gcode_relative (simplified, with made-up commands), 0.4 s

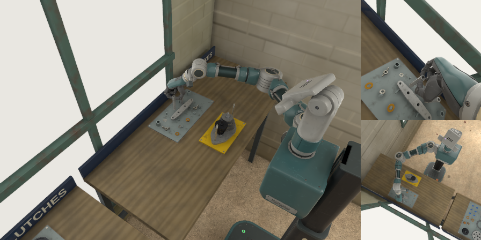R 685 -206 120, 1 12 -99, 94 34 5, 3, tips 18 33 106, 19 59 108, 7 44 67, -10 41 60, -21 40 54. Base. Camera 64 644 1091, 39 -56 -73, -82 -57 0

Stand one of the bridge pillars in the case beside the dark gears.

G91 G1 X-84.8 Y12.7 Z41.4 A0.0 B0.0 C0.0 S0.0
M100 (index) -0.5 -1.8 -1.6
